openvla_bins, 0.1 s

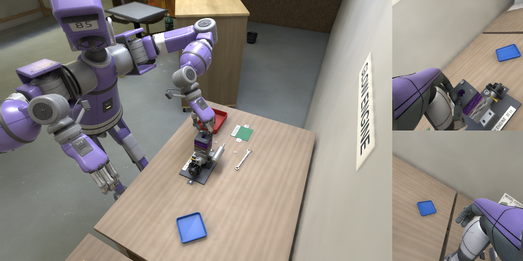R -256 127 654, 0 74 68, 78 42 -46, 69, tips 15 5 125, 21 89 125, 4 89 126, -12 89 122. L 24 5 934, 1 74 68, -73 -46 51, 4, tips 17 -33 106, 18 -61 108, 6 -43 74, -10 -40 66. Base. Camera 796, -1 -74 -68

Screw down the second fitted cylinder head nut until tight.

128 128 128 128 128 128 184 128 128 128 128 128 128 128 128 128 128 128 128 128 128 128 127 97 100 11 128 128 128 128 128 128 128 128 128 128 128 128 128 128 128
